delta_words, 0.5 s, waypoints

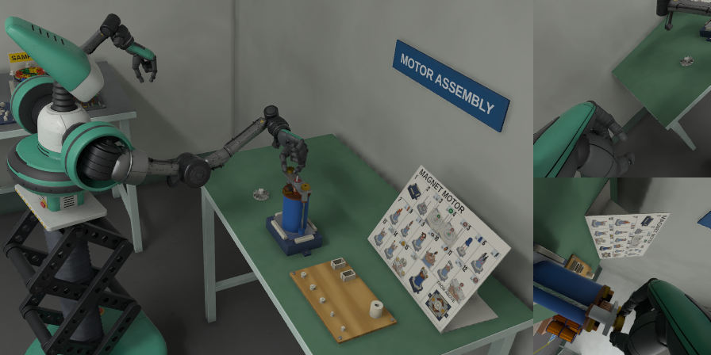R 107 932 1496, -22 33 -92, 97 1 -23, 8, tips 14 30 124, 16 61 124, 7 45 62, -10 43 56, -22 42 51. L -402 822 1905, -1 100 0, -97 -1 -26, 8, tips 15 -31 124, 15 -63 126, 7 -44 74, -10 -40 66, -22 -39 59. Base. Camera 1161, 2 54 84, 100 -3 0

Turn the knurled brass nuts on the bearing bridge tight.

R right 1 away 5 tipaway 0 open 5t500496500i500503500r500500500l500500500 L right 1 down 1 away 2 tipaway 0 close 1t500500500i500501499m500500500r500500500l500500499 B500500501
